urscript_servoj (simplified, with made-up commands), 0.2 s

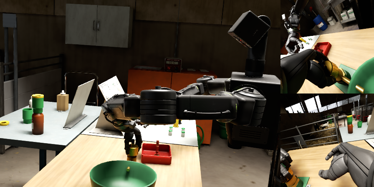R joints 78 59 -95 128 27 -31 124, 482 -52 960, 4 82 -57, 100 -5 0, 19, tips 13 17 105, 13 62 106, 5 37 62, -9 34 55, -18 33 50. L joints 96 48 -107 100 128 -61 -73, 455 129 914, 0 1 -100, 35 94 1, 38, tips 13 -15 104, 21 -66 105, 4 -65 105, -9 -35 47, -18 -35 43. Torso joints 682. Base. Camera 121 1199 1339, 28 -94 -18, -95 -29 6
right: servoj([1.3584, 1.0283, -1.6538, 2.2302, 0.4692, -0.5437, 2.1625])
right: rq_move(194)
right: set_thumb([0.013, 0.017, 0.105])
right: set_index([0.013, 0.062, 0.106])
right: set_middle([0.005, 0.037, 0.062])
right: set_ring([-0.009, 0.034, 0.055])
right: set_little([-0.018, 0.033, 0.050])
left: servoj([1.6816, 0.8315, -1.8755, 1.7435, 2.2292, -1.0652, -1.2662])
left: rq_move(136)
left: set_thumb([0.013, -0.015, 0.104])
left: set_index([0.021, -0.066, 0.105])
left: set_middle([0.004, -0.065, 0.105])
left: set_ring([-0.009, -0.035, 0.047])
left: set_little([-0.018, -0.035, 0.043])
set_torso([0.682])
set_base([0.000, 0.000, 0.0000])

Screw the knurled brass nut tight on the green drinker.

right: servoj([1.3587, 1.0308, -1.6529, 2.2347, 0.4681, -0.5452, 2.1635])
right: set_index([0.013, 0.061, 0.106])
left: servoj([1.6916, 0.6592, -1.9000, 1.5619, 2.3241, -1.3844, -1.7532])
left: rq_move(182)
left: set_thumb([0.017, -0.050, 0.092])
left: set_index([0.018, -0.045, 0.101])
left: set_middle([0.005, -0.046, 0.099])
left: set_ring([-0.008, -0.035, 0.047])
left: set_little([-0.018, -0.034, 0.044])
set_base([0.000, 0.000, -0.0003])
